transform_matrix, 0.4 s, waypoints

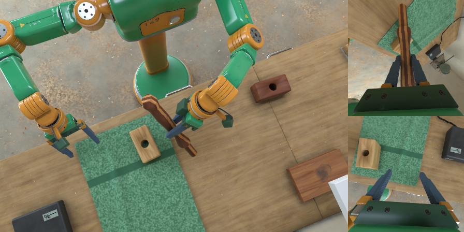R 369 -366 147, 45 6 -89, 13 -99 0, 80. L 425 -90 226, 7 -55 -83, 78 -49 39, 29. Camera 502 -112 958, -15 6 -99, 37 93 0
right matrix: 0.886 0.129 0.446 0.369 0.116 -0.992 0.057 -0.366 0.450 0.001 -0.893 0.147; gripper: 0.080
left matrix: 0.623 0.779 0.073 0.425 0.678 -0.491 -0.548 -0.090 -0.391 0.391 -0.834 0.226; gripper: 0.029

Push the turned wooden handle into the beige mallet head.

right matrix: 0.886 0.128 0.446 0.368 0.114 -0.992 0.058 -0.366 0.449 -0.001 -0.893 0.147
left matrix: 0.326 0.944 0.042 0.409 0.635 -0.186 -0.749 -0.154 -0.700 0.271 -0.661 0.247; gripper: 0.000
